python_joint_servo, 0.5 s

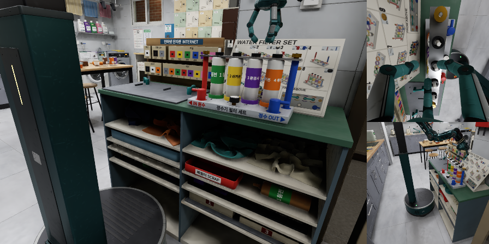R joints 56 38 67 18 -69 152, 424 -452 1019, 1 -1 -100, -88 48 -1, 46, tips 0 -31 152, 27 16 152, -27 16 152. Torso joints 824. Base. Camera -370 -635 983, 79 51 -35, 55 -83 2
arm.servo_j([0.977, 0.672, 1.168, 0.320, -1.207, 2.651])
arm.gripper.move(0.046)
arm.move_thumb(0.000, -0.031, 0.152)
arm.move_index(0.027, 0.016, 0.152)
arm.move_middle(-0.027, 0.016, 0.152)
torso.move(0.824)
base.move(0.000, 0.000, 0.000)

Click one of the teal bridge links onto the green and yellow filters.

arm.servo_j([0.785, 0.544, 1.307, 0.548, -1.397, 2.252])
arm.gripper.move(0.032)
arm.move_thumb(0.000, -0.026, 0.152)
arm.move_index(0.022, 0.012, 0.151)
arm.move_middle(-0.021, 0.013, 0.151)
